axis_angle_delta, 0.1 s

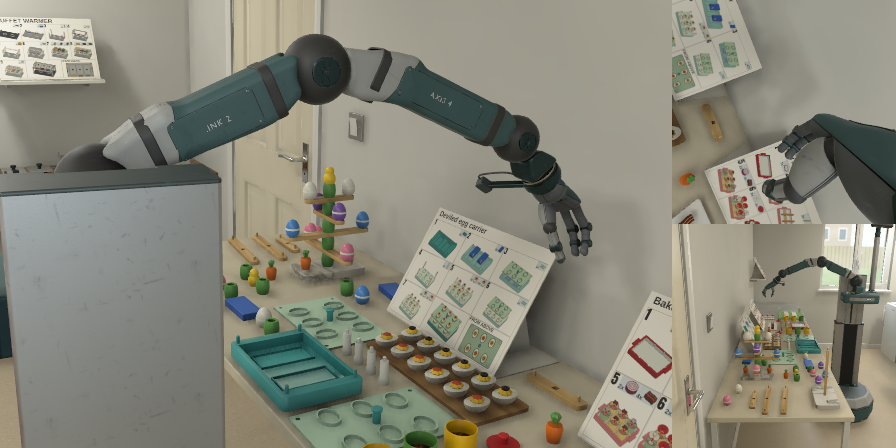R 13 -770 358, -32 -12 -94, 36 -93 0, 44, tips 15 17 124, 21 76 125, 4 76 125. Base. Camera -965 96 745, 88 -38 -27, -39 -92 3

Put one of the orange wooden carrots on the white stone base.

position: 0.0 0.1 -1.8; rotation: 0.00 -0.77 0.64 0.1; gripper: 4.5; thumb: 0.0 0.1 0.0; index: 0.0 0.0 0.0; middle: 0.0 0.0 0.0
base: 0.0 0.0 0.0
